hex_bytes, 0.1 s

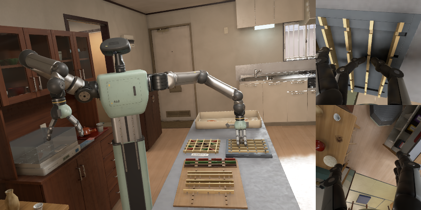R -473 330 1136, 0 100 0, 97 0 23, 126, tips 0 -75 145, 23 74 147, 0 74 147, -23 74 147. L 500 650 1631, -2 99 -13, 27 14 95, 11, tips 0 15 144, 23 -93 137, 0 -14 146, -23 -91 139. Base. Camera 687, -2 20 98, 99 11 0

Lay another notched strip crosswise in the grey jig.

7FF8047FF80080080000080080080080080080080080080080080080080C7E77A9800800800E8E800800800800800800800800800800800800800800800
